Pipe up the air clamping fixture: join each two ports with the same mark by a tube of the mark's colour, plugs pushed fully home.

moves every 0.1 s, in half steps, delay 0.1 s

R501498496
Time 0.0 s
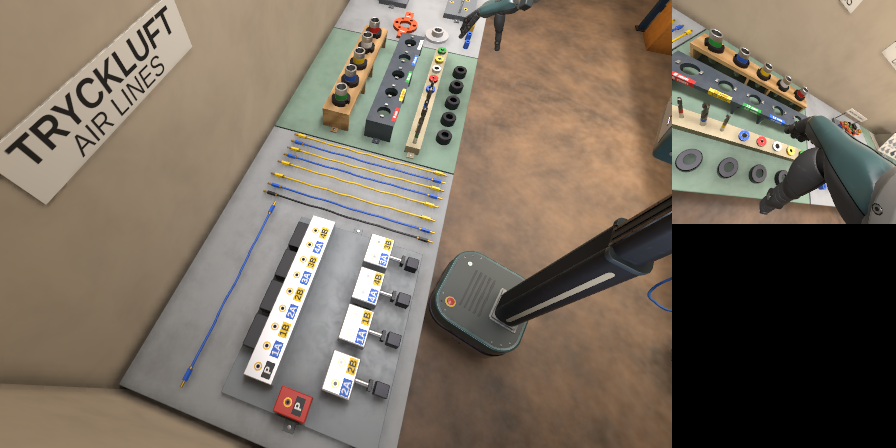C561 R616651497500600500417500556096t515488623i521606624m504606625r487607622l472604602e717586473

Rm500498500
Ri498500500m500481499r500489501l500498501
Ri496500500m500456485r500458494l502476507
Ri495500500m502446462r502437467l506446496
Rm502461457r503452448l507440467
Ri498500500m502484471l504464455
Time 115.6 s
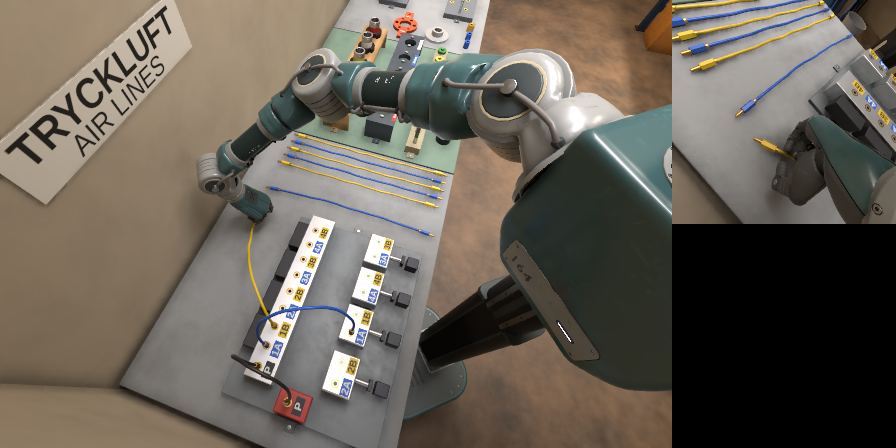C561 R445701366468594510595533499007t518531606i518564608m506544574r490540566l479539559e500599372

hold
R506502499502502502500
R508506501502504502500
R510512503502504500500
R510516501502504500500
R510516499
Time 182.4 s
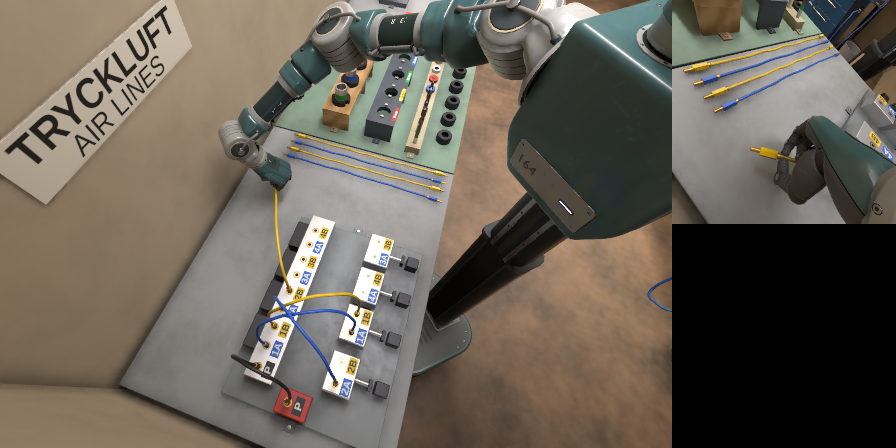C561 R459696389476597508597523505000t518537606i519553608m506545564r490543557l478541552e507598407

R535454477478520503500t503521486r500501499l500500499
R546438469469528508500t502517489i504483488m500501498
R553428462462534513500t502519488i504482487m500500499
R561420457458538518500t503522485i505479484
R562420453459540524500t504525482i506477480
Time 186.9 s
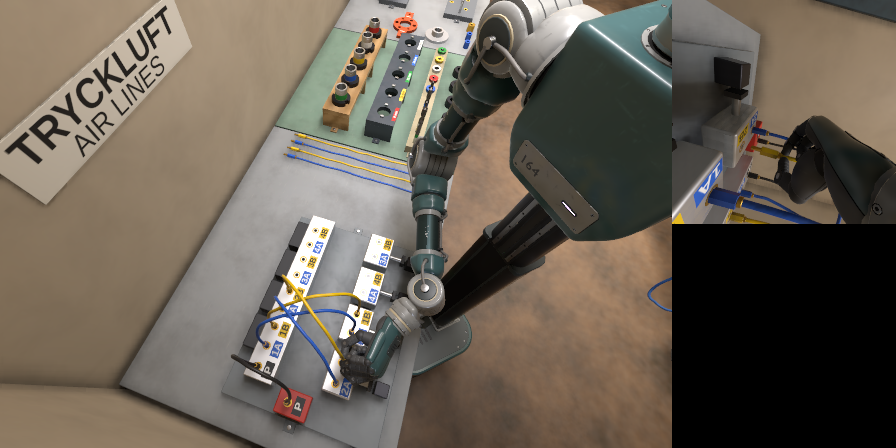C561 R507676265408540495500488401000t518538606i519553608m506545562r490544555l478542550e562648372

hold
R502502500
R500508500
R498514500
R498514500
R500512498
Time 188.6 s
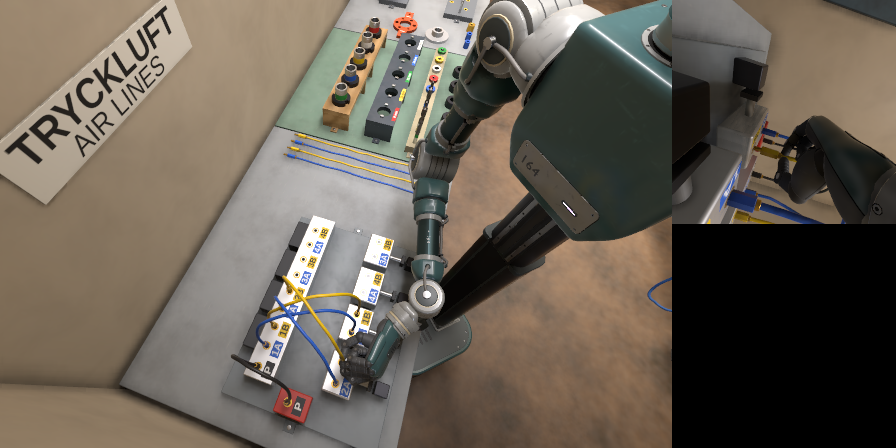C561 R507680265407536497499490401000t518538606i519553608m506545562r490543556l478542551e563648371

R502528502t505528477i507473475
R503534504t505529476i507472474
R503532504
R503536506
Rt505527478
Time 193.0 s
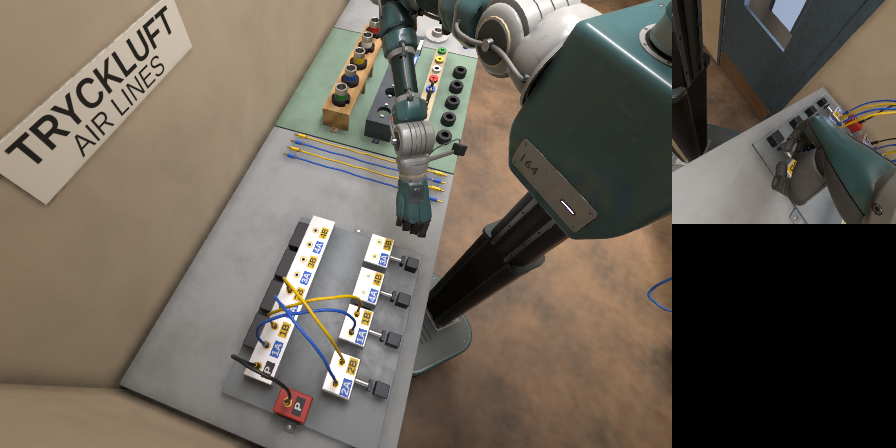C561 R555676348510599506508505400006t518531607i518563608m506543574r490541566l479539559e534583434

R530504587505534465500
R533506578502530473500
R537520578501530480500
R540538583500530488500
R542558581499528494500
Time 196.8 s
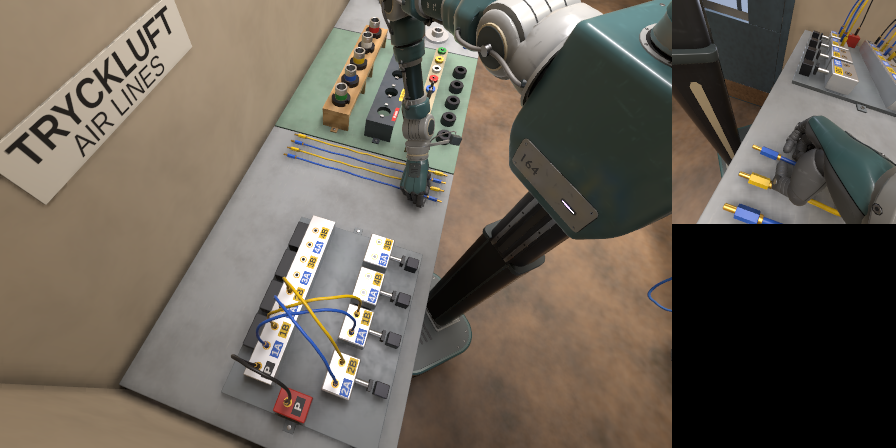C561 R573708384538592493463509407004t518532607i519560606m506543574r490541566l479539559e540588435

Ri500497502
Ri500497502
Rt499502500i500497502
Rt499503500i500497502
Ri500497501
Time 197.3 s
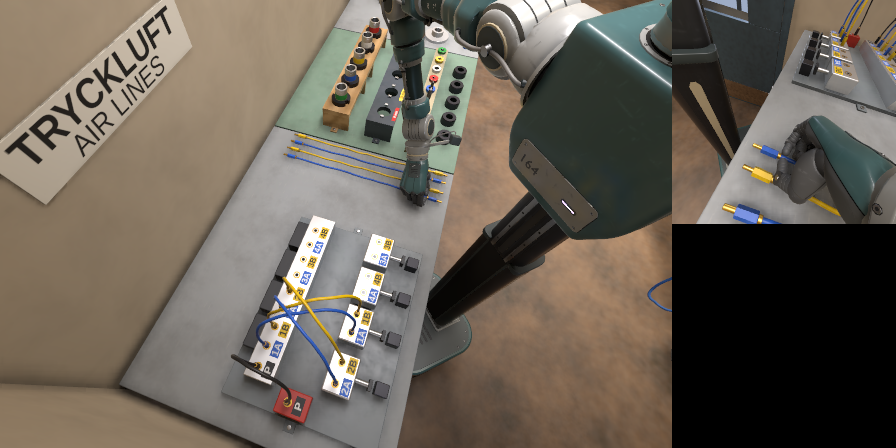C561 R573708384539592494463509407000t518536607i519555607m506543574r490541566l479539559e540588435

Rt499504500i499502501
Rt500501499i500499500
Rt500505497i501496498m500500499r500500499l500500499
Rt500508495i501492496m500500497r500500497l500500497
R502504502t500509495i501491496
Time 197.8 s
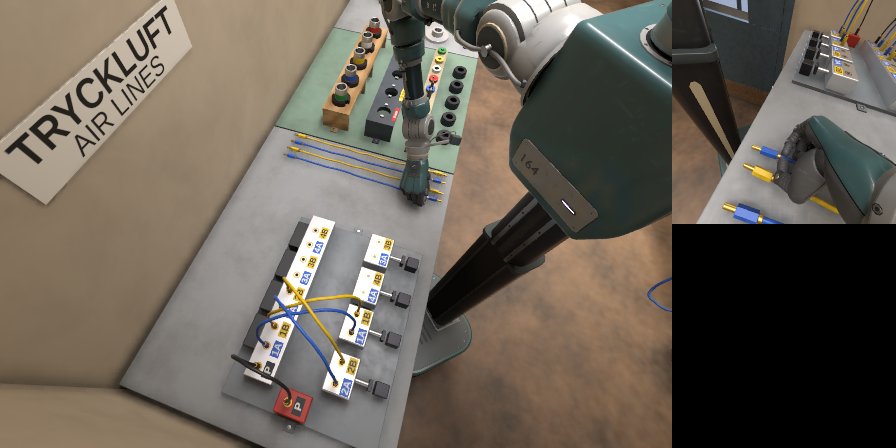C561 R573708384539592494463509407000t518537606i519554607m506543573r490541565l479539559e540588435

R502496502m500500497r500500497l501500497
R502486502m500500497r500500497
R502468498i501493497m500500497l501501498
R501456496t500506497i501496498m500500497r500500497l500500498
R501460496t500505498i501496499m500500497l500500498
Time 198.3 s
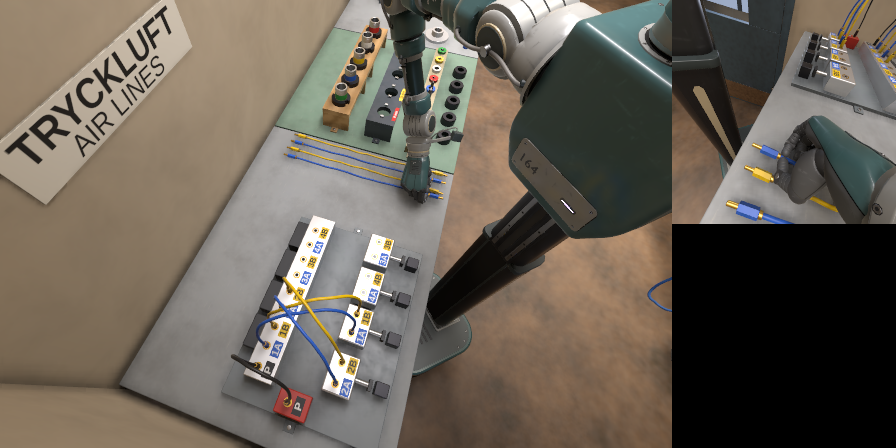C561 R573705385539592494463510407000t518537607i519553607m507543569r490540561l479540555e539585435

R501470496t500505497m500500497r500501497l500500498
Rm500500497
R502494498m500501498l500501499
Rr499501499
hold
Rt500507496i501495497
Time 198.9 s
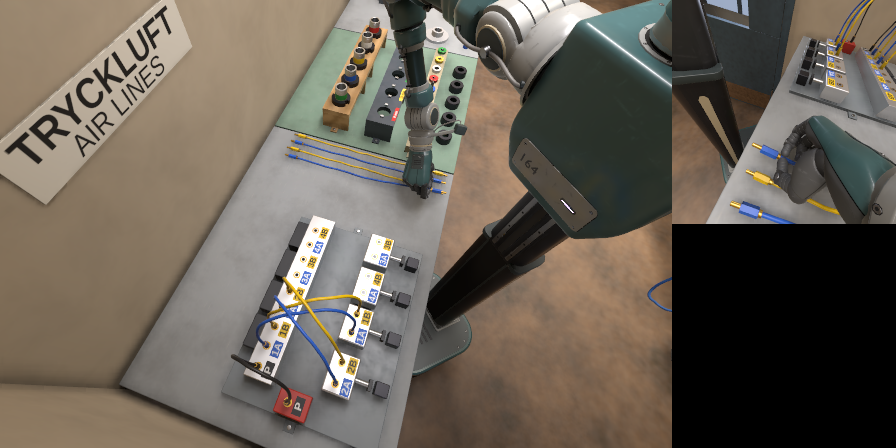C561 R573699385539592494463510407000t518537607i519553608m507544564r490542557l479541552e538580436

R495498493500498500500t501512493i502490494m500500501r500500501l500500501
R488496488500494500500t501517490i502486491r500501500
R470488474500488500500m500501500l500501500
R457484464500482502500m500501499r500501499l500501499
R450482459501480506500
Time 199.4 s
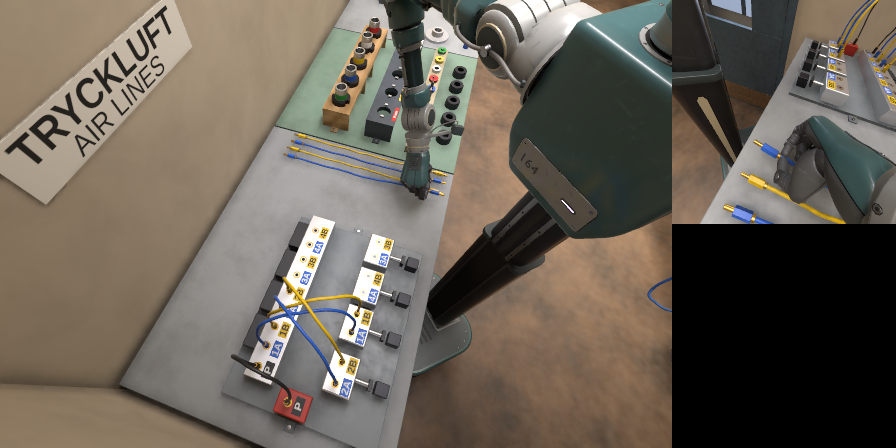C561 R570698383539592496467509406000t518538607i519553607m507545564r490543557l478541552e536579436

R452482458501480510500t501516489m500500499r500500499
R456482460501480510500
R449480457503478518500
R438474446502472532500
R435472440500466542500
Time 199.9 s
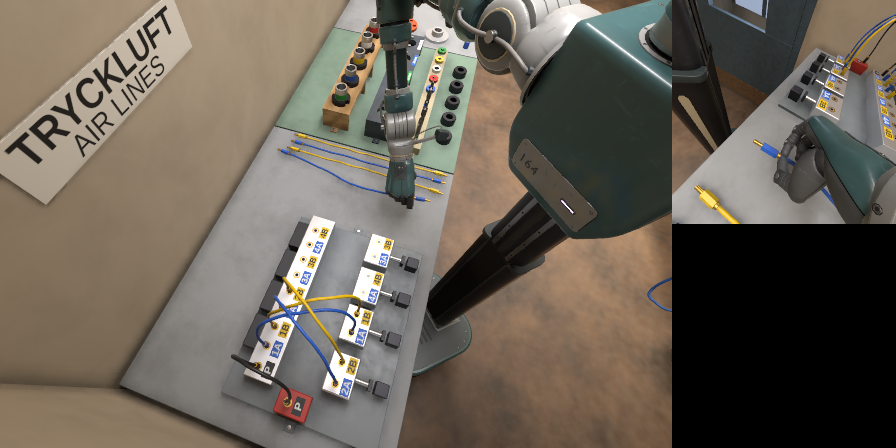C561 R557693373531595503484509402000t518538607i520553607m507545563r490543556l478542551e533576435

R433472439497466551500
R433472441493468553500t502520487i503483489
R429472441492470556500t502519487m500500499r500501499l500500499
R427474442490474556500i503483488
R427474440488478556500t502520486
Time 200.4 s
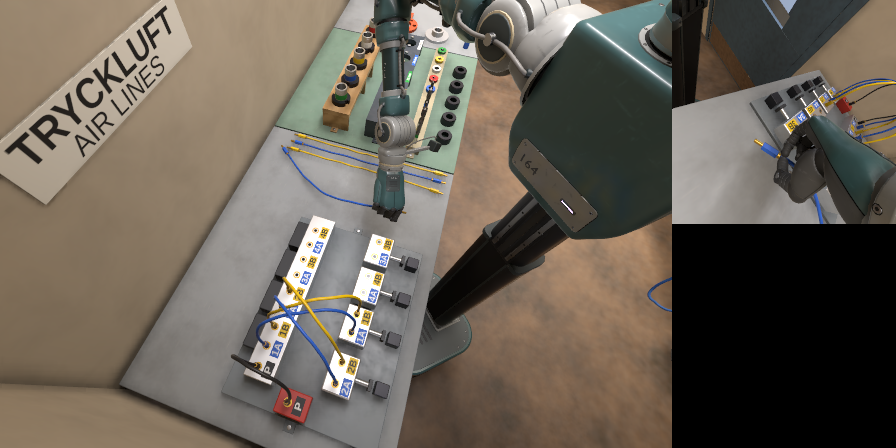C561 R537686358487599504510505401000t518538607i519552608m507545563r490543556l478542551e533576434

R425476438484484559500t502519488i503484490
R422476434482492559500t502517489i503486491
R420478432482498561500t502520486i504483488
R420482431482500561500t502522485i504482487m500500501e510570484
R418486433482500561500t502519487i504484489r500499501l501500501
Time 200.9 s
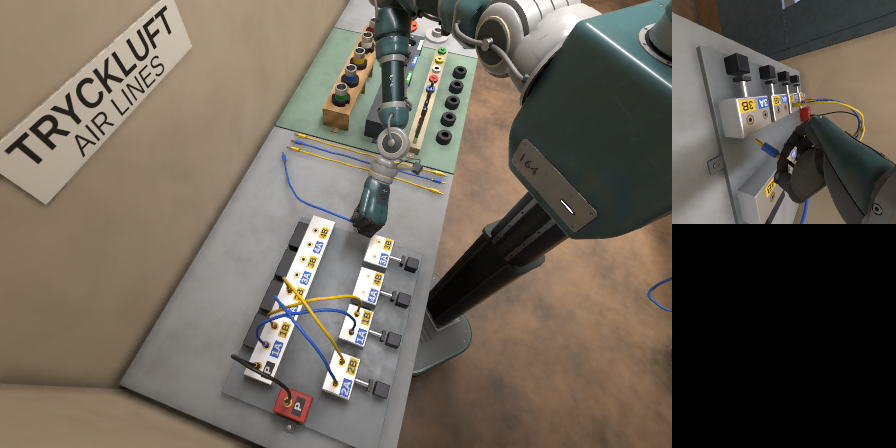C561 R516679342440579488520501402000t518538607i519552608m507545562r490544555l478542550e535586433

R418488433482500559500m500499502r500499502
R418490433485500553500m500499502l501499502
R420492434488500544500t502520486i504483488
R423496438492500529500m500500501
R430500445496500517500t502521485i504482487
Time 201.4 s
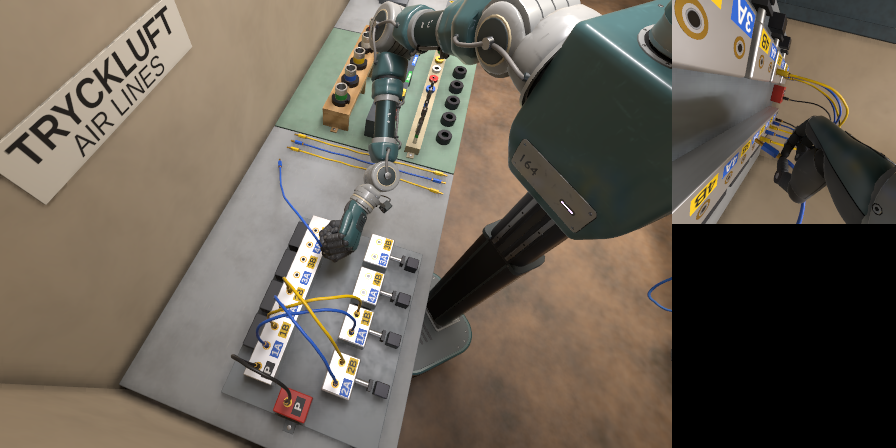C561 R493675325411541480520497402000t518538607i519552608m507544564r490543557l478541552e537607425

R443504455499500508500t502520486i504483488m500501499r500500499l500501499
R461504467t503522484i505481486e482518474
R477504479t502521485i504482487
R486504488t501517489i503486491m500500499r500501499l500500499
R495502493
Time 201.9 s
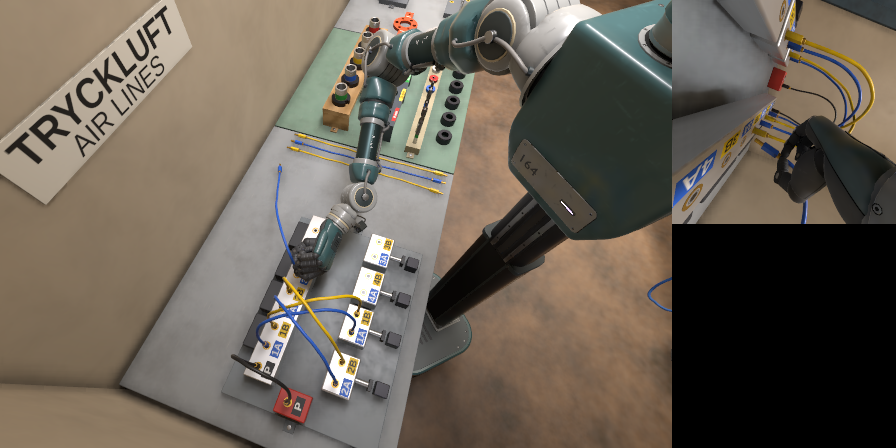C561 R479676315408533480520496402000t518538607i519552608m507545564r490543557l478542552e534616417

hold
Rt501516490i503487492
Rt501513493i502490494m500500501l501500501
Rt500509495i501492496m500500502r500499501
Rt500506496i501495497m500499503r500498503l501499502
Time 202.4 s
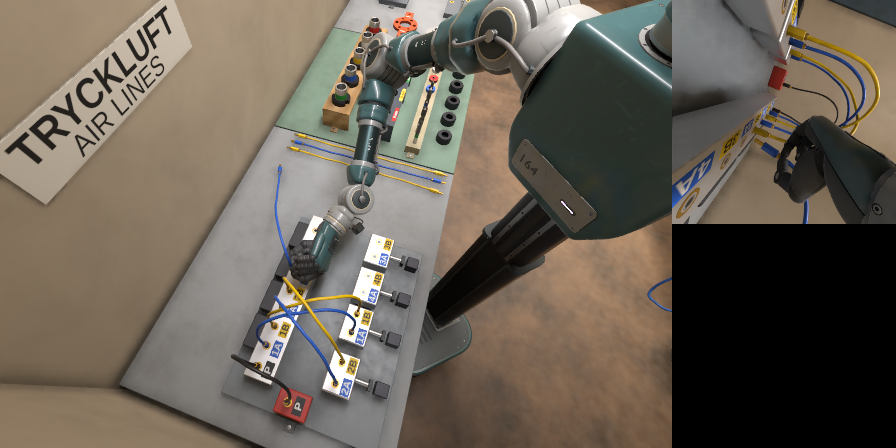C561 R478676314408533480520496402000t518538608i519552608m507545563r490543556l478542551e533616416

Rm500499504r500498504l501499503
R504500501m500499504l500499503
Rt500507496r500500502
Rt500508496i501494497
Rt500509495
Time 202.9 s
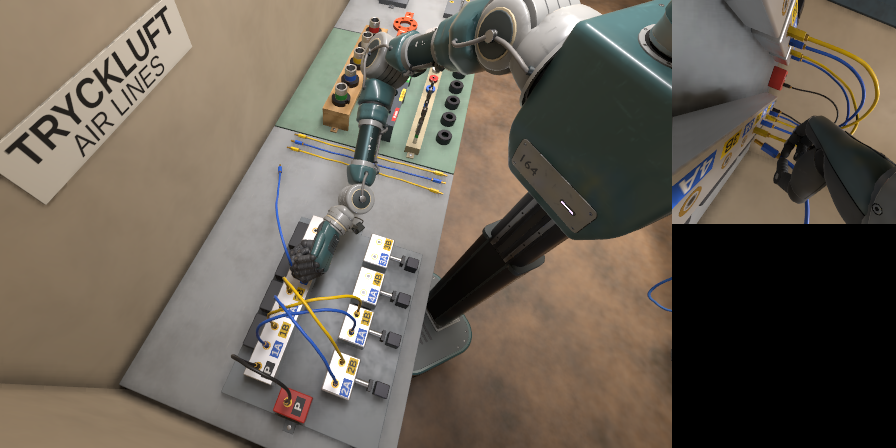C561 R478676314408533480520496402000t518537608i519553608m507543568r490541561l478540555e533616416

Ri501493496
R504498497502500500500t500510495m500500499r500500499
R504498497510500501500t500510494i502492495
R504498497519500503500t500511494i502491495l501500499
R506498497523500505500t500512493m500501499
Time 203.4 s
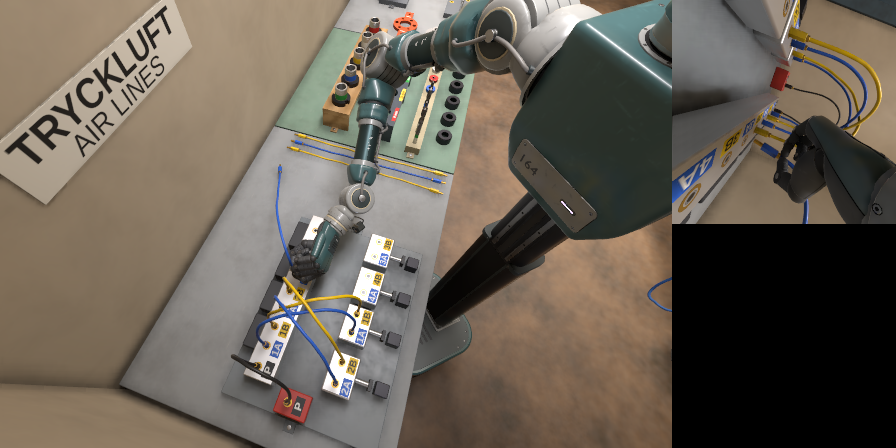C561 R478676314408534481520501402000t519538608i521553608m507543568r490541560l478540555e533616416

R506498497523500505500t499511494r500500499
R504498499515500504500t500508496i501494497
Rt500506497i501495498m500500501r500500501l500500501
Rt500506496m499499502
Rt500507496i501494497
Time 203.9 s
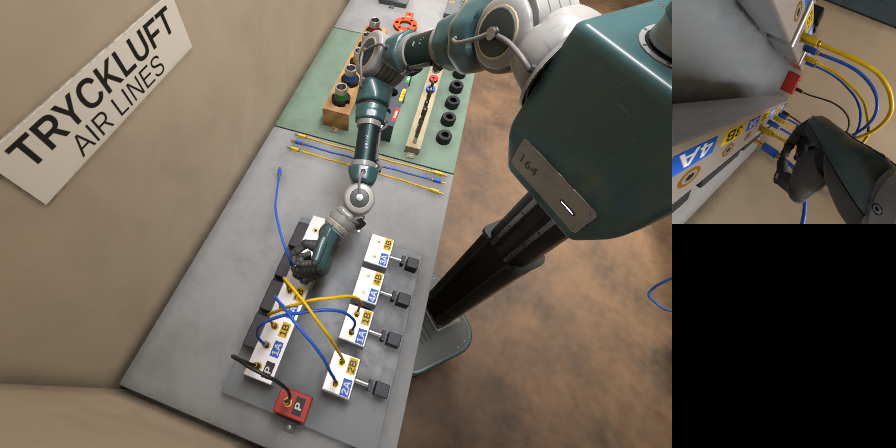C561 R478676314407533485520514403000t518537608i519553608m507544567r490541560l479540555e531615415

Rt500508495m500500501
R502500498t500509495i501493496
R504506499
R504512499t500510494i501492495m500500499
R504514499t500511494r499500499l500500499
R504512499t500511493i502491494
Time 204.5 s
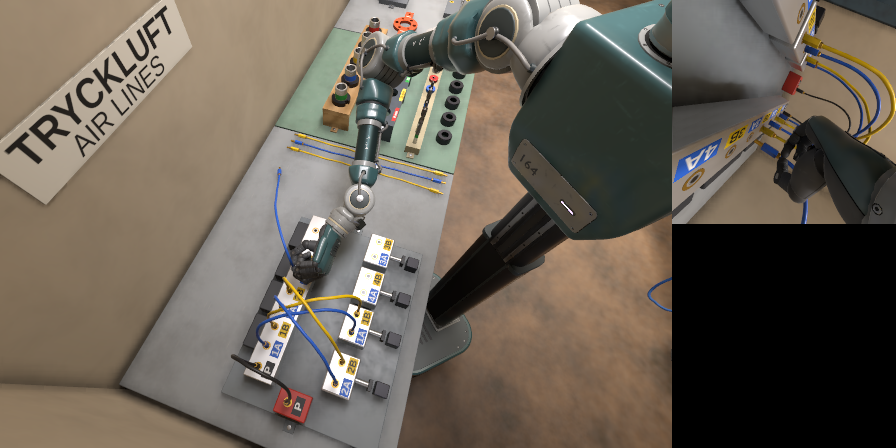C561 R479677314407533485520513403000t518537608i519553608m507544568r490541561l479540555e531616415

R504510499500500500500t500512493m500500499
R506508499498500500500i502490494r500500499
R506506499496500499500t501513492i502489493m500501498r500501499l501501499
R508504501496500499500
R508504501496500499500t500510494i501492495
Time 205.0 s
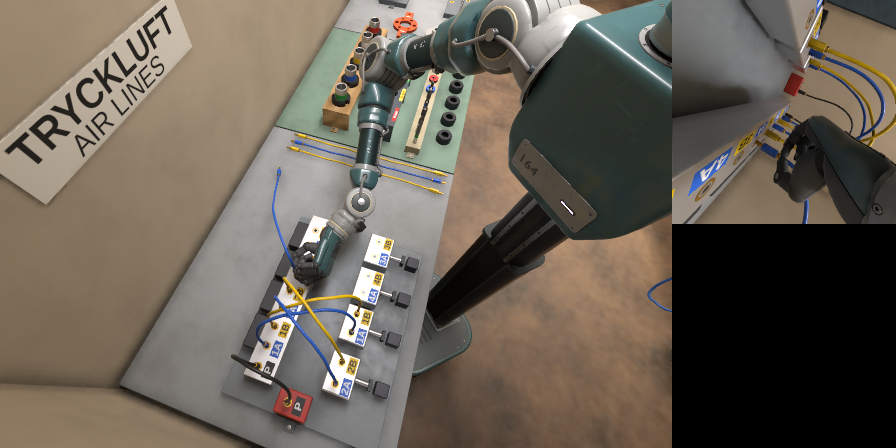C561 R479680314407533485520512403000t519538608i519553608m507544567r490542559l478540554e533617414

Ri501491495m500500501l500499501
R504502499500500500500t501511493m500499502r500499501
Rt500512493i501490494
Rt498513492i497491494
Rt499514492i499490494m500500501r500500501l501500501
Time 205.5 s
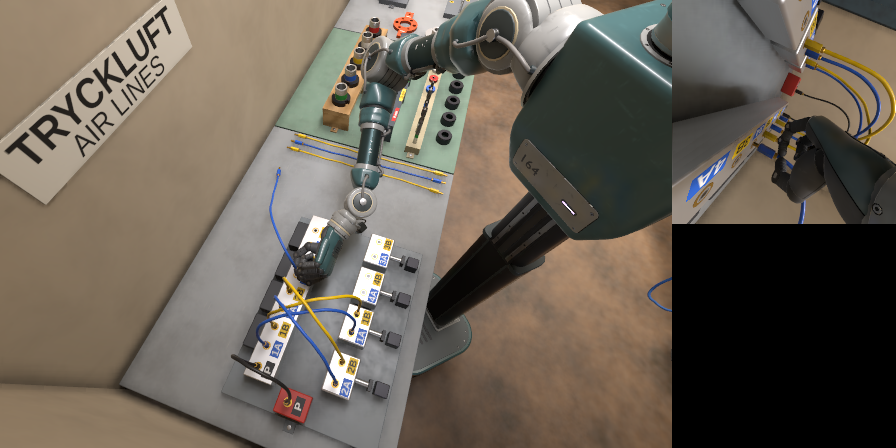C561 R480680314407533484520510403000t520537608i523552608m507544567r490541560l478540554e533618415

Ri503489493
Rt501515491
Ri503488492
Rt501516490
Ri503487491
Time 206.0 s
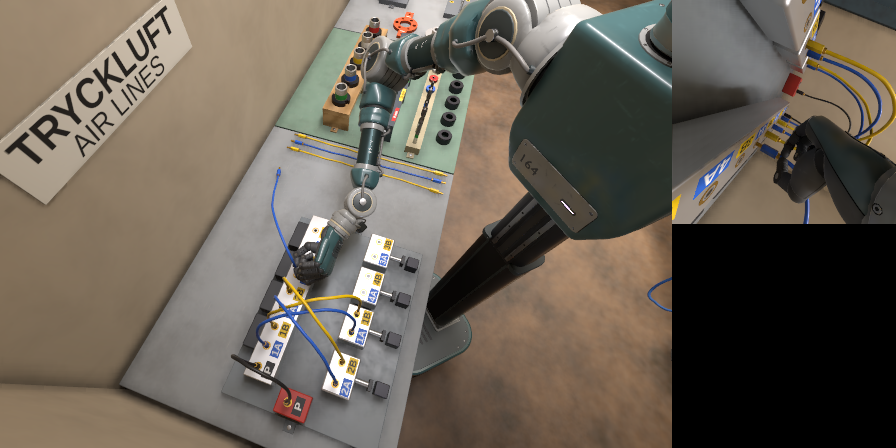C561 R480680315407533484520510403000t519537608i519552608m507544568r490541561l479540555e533618415

Rt501517489
Ri503486490r500500499l500500499
Rt501518488i503485490m500500499
R502504498t501519488i503485489
R502510498t501519487i503484489
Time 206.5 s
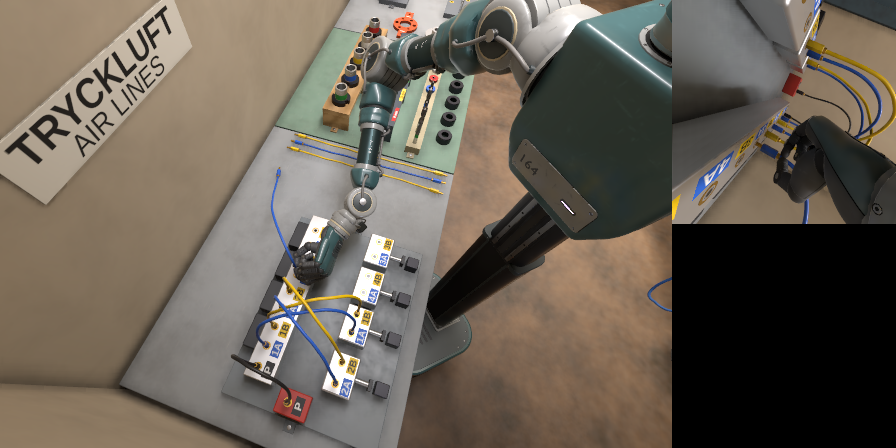C561 R480680315407533484520510403000t519537608i519552608m507544568r490541560l478540554e533618415

R504518499t502520487i504484488
R506524501t502520486i504483488
R504526501t502521486i504483487
R506532503t502521485i504482487r500501499
R507538505t502522485m500501499l500501499
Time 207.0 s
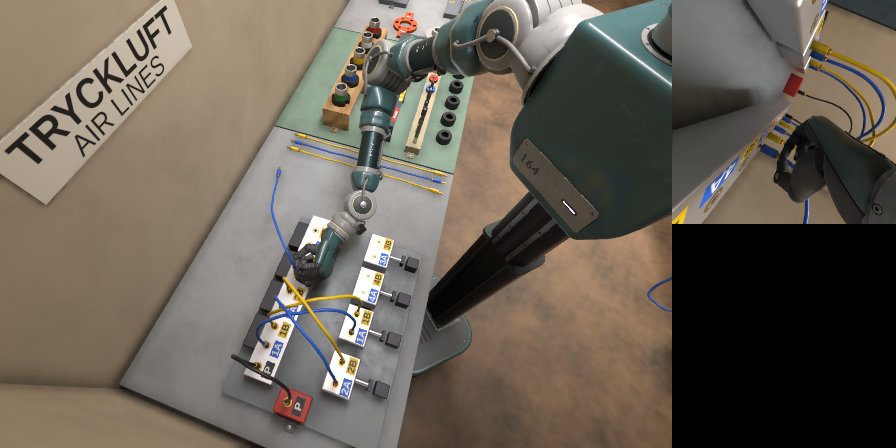C561 R479682314407532484520510403000t519538608i519552608m507544567r490541560l478540554e534619414

R507538505t502522484i504481486
R507536505t502523484
Rt503523483i505481485
Ri505480485
Rt503524482i505480484m500500499r500500499
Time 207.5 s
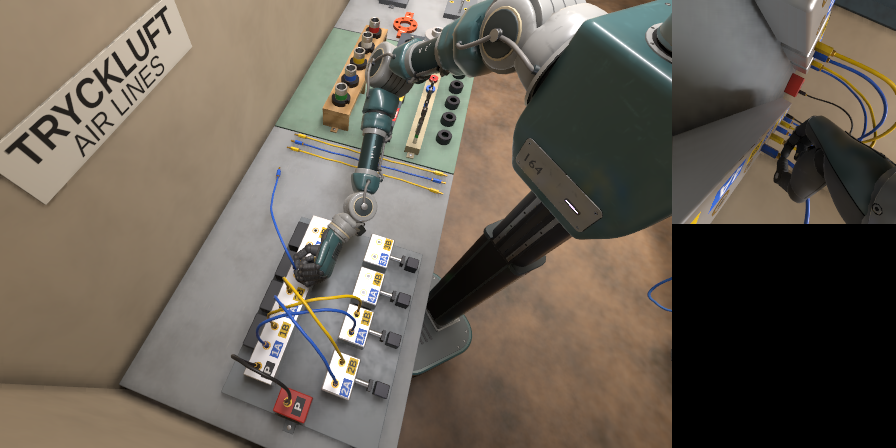C561 R479683315406531484520509402000t519538608i519552608m507545566r490542559l478541553e535620413

hold
R506532503t502520486i504484488m500499501r500500501l501500501
R506530503t500507494i501496495m500499505r500500503l500500502
R506522503t499495500i499508500m499500505r500500504l501498504
R508514501t499493500i499510501m499500504r500500504
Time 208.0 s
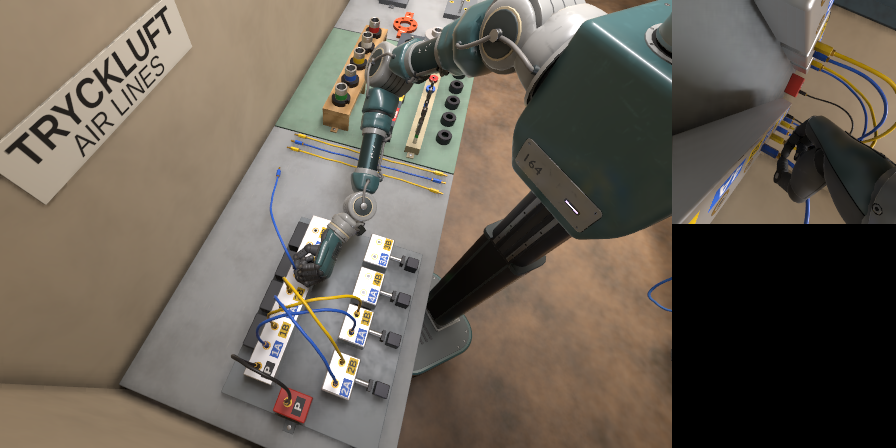C561 R479683315407532484520509402000t519538607i519553607m507544568r490542560l478541554e535620413

R510506501t498492501i498511502r500500502l500499504
R512500498i498509502m500500502r500500502l500500502
R510482497t500499500i500502500m500500502l500500502
R520484499i500498500m500500502r500499501
R527482504r500499501
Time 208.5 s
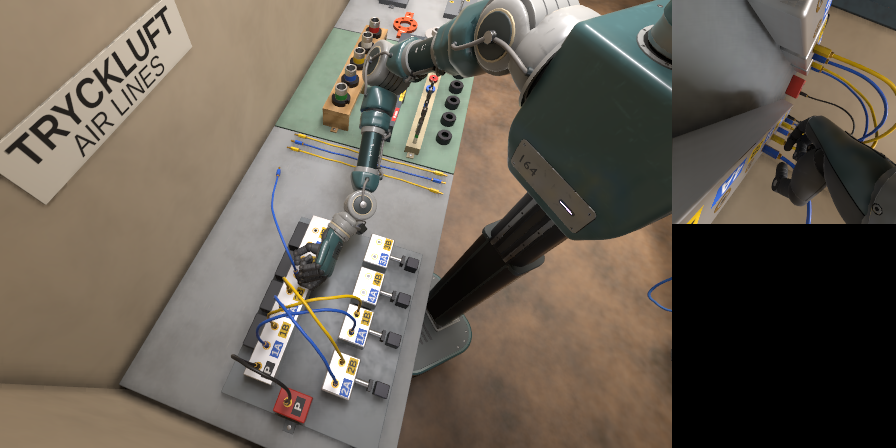C561 R480683315407534484520510403009t517530607i517565608m506544573r490542564l479539559e535619414

R531474508m500500501
R530460510502498498500r500499501
R522448515501494496500
R506450527505488489500
R490462544507482481500
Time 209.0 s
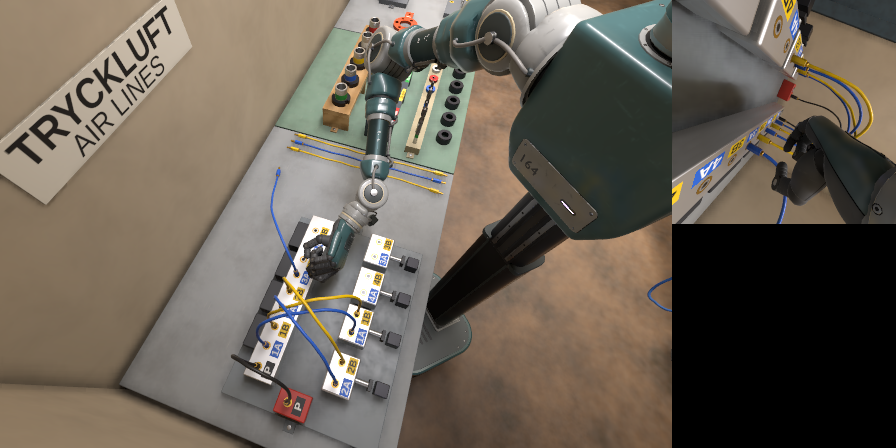C561 R487676317408535483521510403007t518531607i518563608m506543574r490540566l479539560e535613420

R475484564513474474500
R465504580516466468500
R465520584522466467500
R469528581524468468500
R470528575522470471500
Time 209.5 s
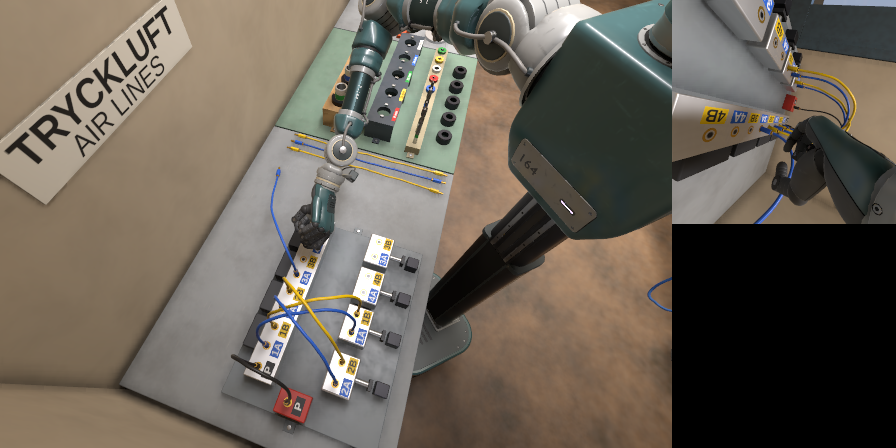C561 R481673334425558468547513413007t518531607i518563608m506543574r490540566l479539560e531591430

R467532581526466470500
R460536590534462471500
R457540599540460470500
R460542601542460472500
R461542598543460476500
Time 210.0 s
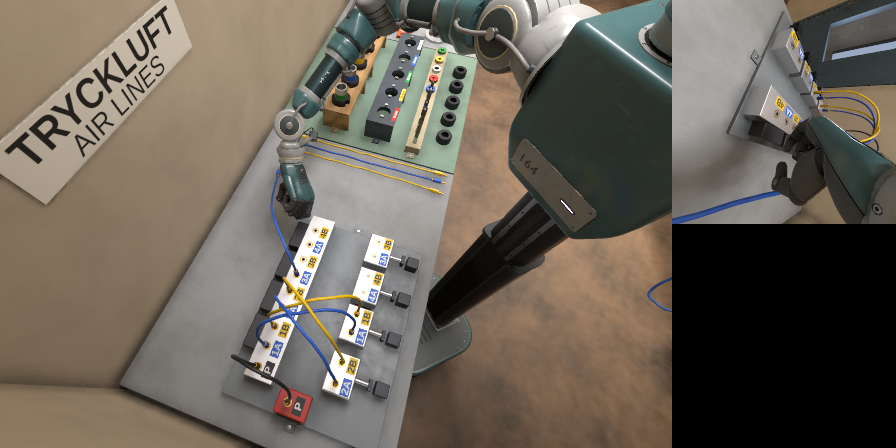C561 R472682357453583468575517436007t518531607i518563608m506543574r490540566l479539560e528592428

R461544596546460479500
R463542594548460485500
R466542590547462489500
R471536579544468494500
R475532568538472497500
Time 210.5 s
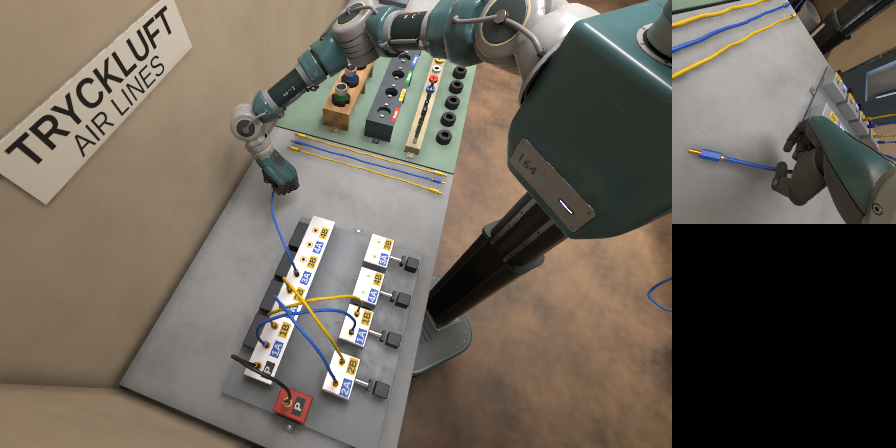C561 R463694383476597491594521473007t518531607i518563608m506543574r490540566l479539560e516602414

R481524551528476500500
R485518536520482501500
R491512521514490502500
R497506510508494501500
R500502502
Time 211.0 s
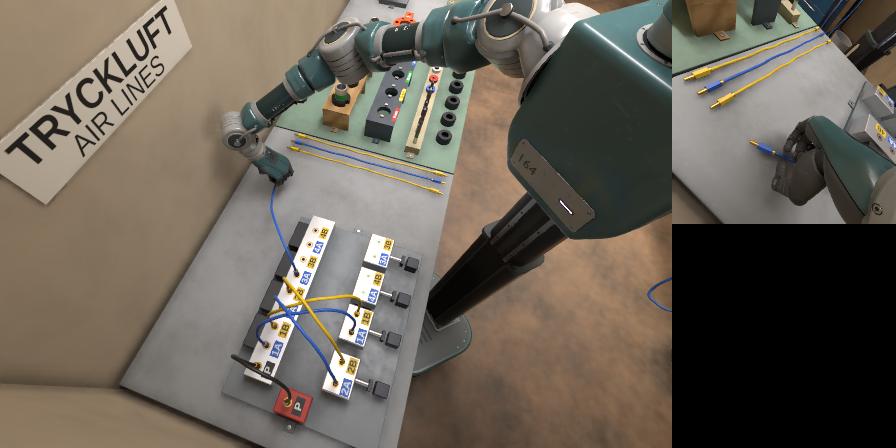C561 R458700397478597509597523494007t518531607i518563608m506543574r490540566l479539560e511605406

hold
hold
hold
R506504499502500502500
R508510499
R510514499502502500500
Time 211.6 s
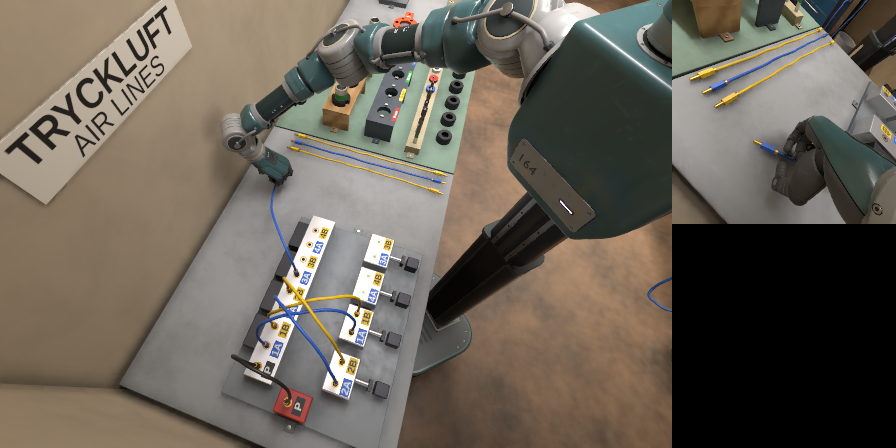C561 R457700398477597511597523496007t518531607i518563608m506543574r490540566l479539560e510605405

R510518499502502500500
R508518499
R508514499
R506508499
R504506499
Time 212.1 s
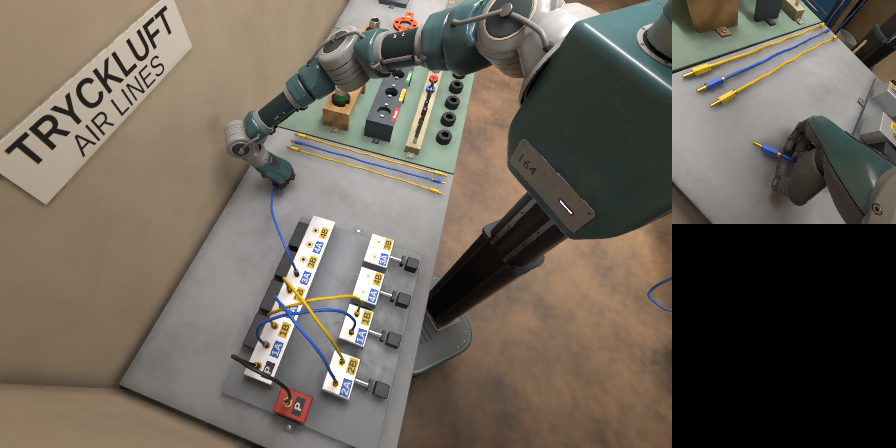C561 R459705398477597512597523495007t518531607i518563608m506543574r490540566l479539560e510608403

hold
hold
hold
R504498499
Rt500505500i501494500
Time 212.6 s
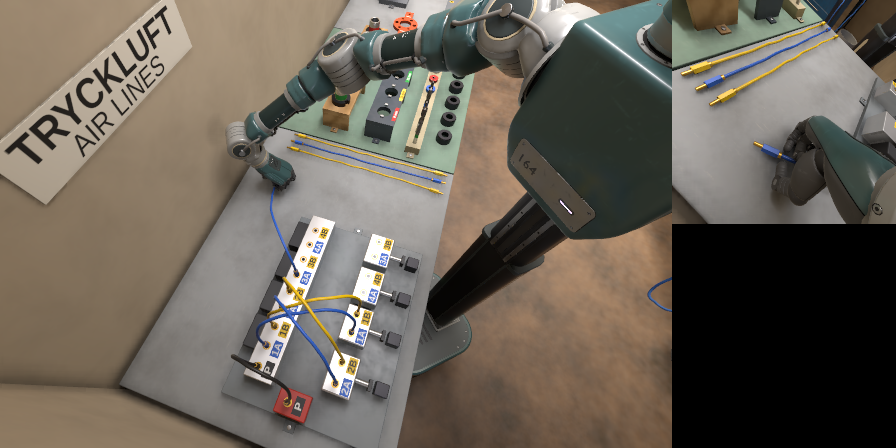C561 R459706398477597512597523495007t518531607i518563608m506543574r490540566l479539560e510608403

hold
Ri501494499
Ri501494499
Ri501495500
Rt500502500i500495500
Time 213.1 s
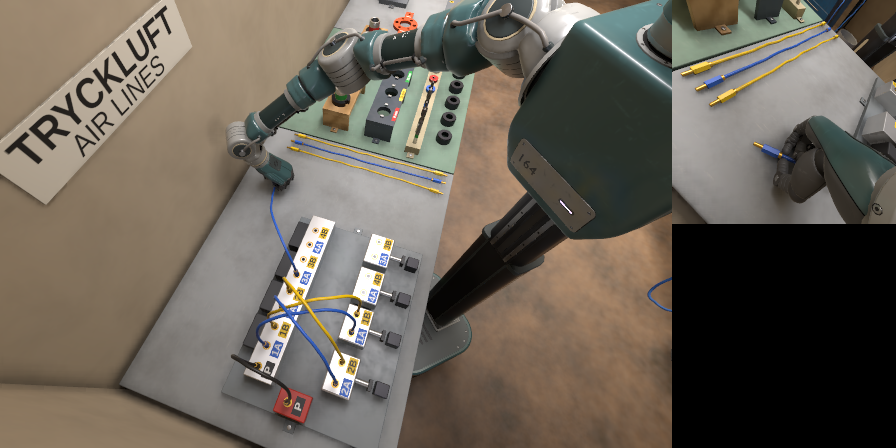C561 R459706398477597512597523495000t518536607i519555608m506543574r490540566l479539560e510608403

Rt500504500i501494499
Rt500505499i501494498
Rt500502498i500498498
Rt500505496i500495496m500500499r500500499l500500499
Rt500506496i501493496m500500497r500500497l501500497
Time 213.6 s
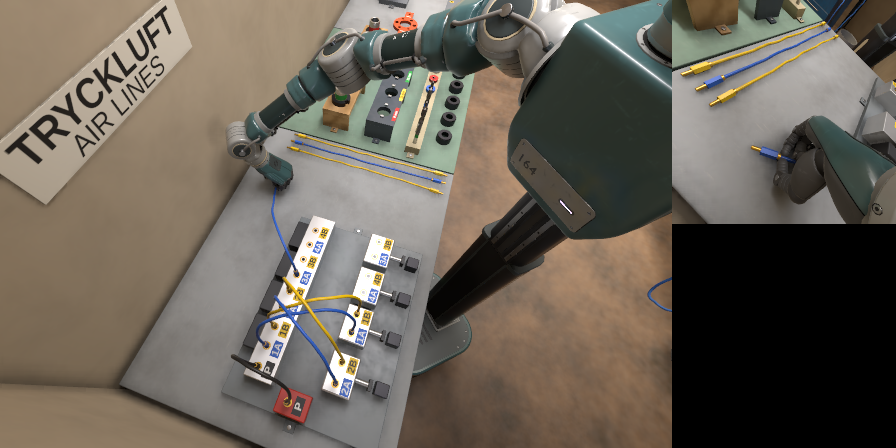C561 R459706398477597512597523495000t518536607i519553609m506543574r490540566l479539560e510608403

hold
R504494497m500500497r500500497l501501497
R504486497m500500497r500500497l501500497
R504474499m500500497r500500497l500500498
R502462502m500500497r500500497l500500498
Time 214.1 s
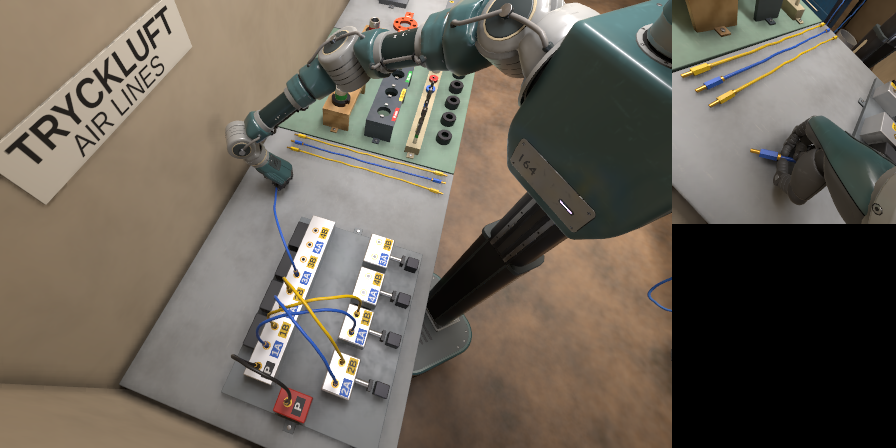C561 R459704398477597512597523495000t518536607i519552609m506544569r490540561l479539555e511608404

R502462500m500500497r500501497l500501498
R502468498m500500497
R504480497m500500497l500501498
R504490499502502500500m500501498r499501499
Rl500501499
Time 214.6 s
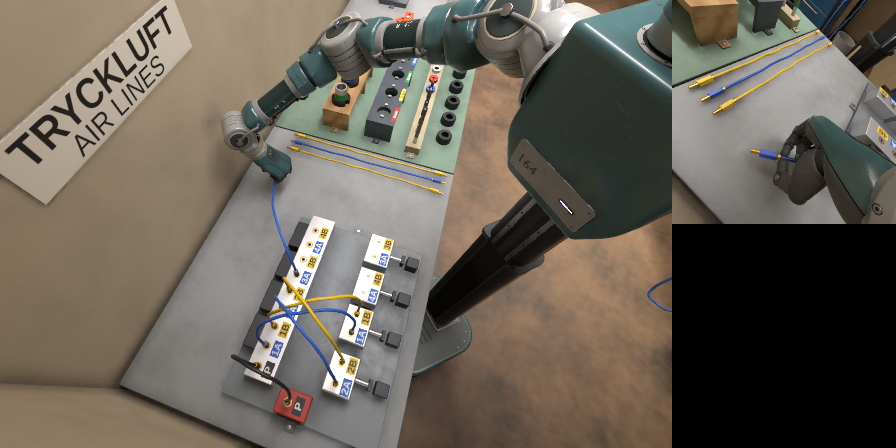C561 R459697398477597513597523495000t518536607i519552609m506544564r491541558l479541552e511603408

Rr499501499
Rr500501499
R504496497498500500500t501510495i502491494m500500501r500501500
R507490495496502501500t501515492i503486491l500500501
R517478490492504499500t502517490i504484489m500501500l501500500
R530464484488510498500m500500499r500501499l500500499
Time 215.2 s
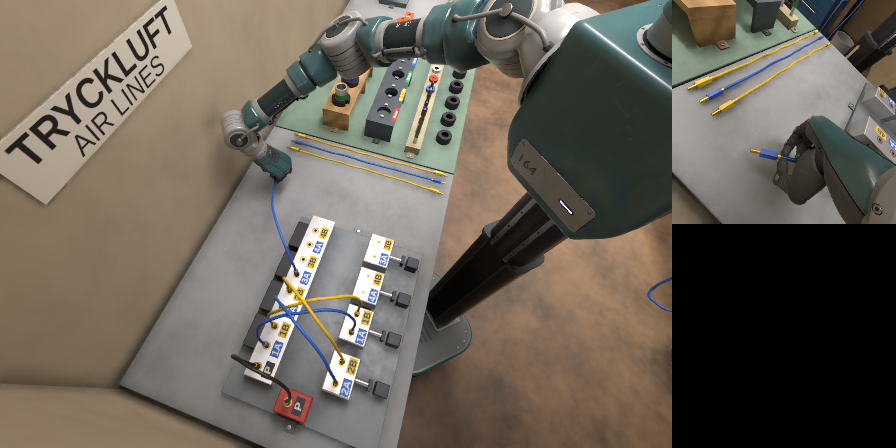C561 R459697397478597512597523494000t518536607i519552609m506544564r490542557l478541552e512603409

R543444478482514499500m500500499
R556426468476520501500t502519489i504483488m500500499
R569416460472522502500t502522486i504481485
R580414452472526504500t503524483i505478482
R589426443471528506500t503527480i506476479
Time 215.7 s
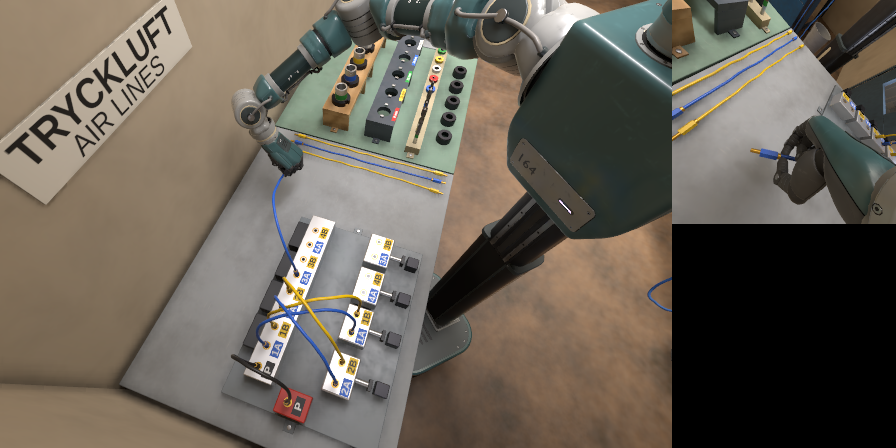C561 R469684391478598501596521480000t518537607i519552608m506545563r490543556l478541551e520590423

R598442436469530510500t504529477i507474476
R603464431467532513500t505531475i508472473
R609484426464536515500r500500499
R610496422464540517500
R610500418470544518500
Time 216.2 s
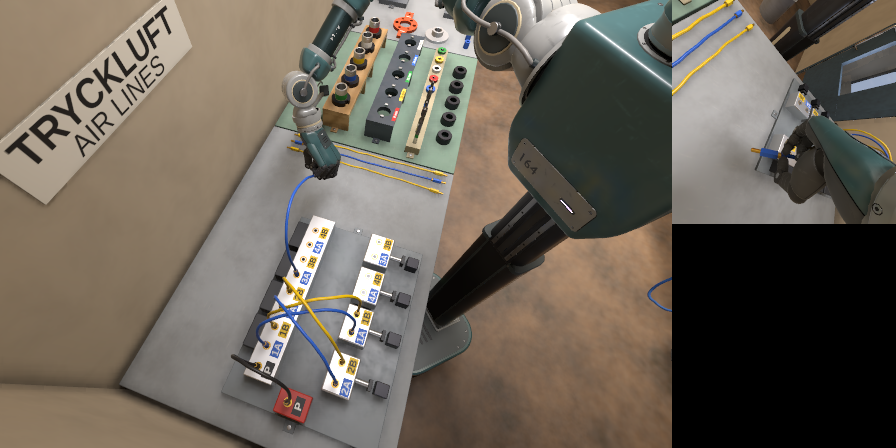C561 R495669373466592480583520448000t518538606i519553608m506545563r490543556l478541551e531564435

R593502428478542515500t505529475i508471473
R565502446485532510500
R543502460491524507500
R535500461491522505500
R535500459493522505500e489526495
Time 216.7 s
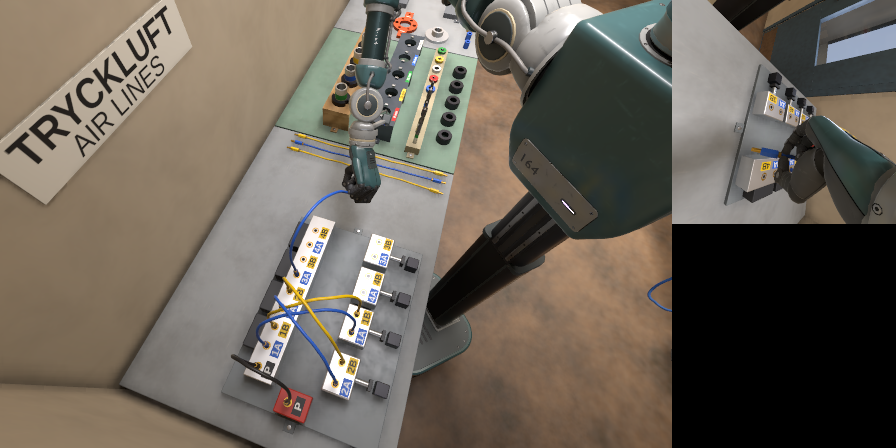C561 R514669359448583478560517421000t518539606i519554608m506545563r490543556l478541551e532559435

R540500452489528508500
R552502440482538513500
R551500434474546520500
R544500439471548526500
R533504445470544530500
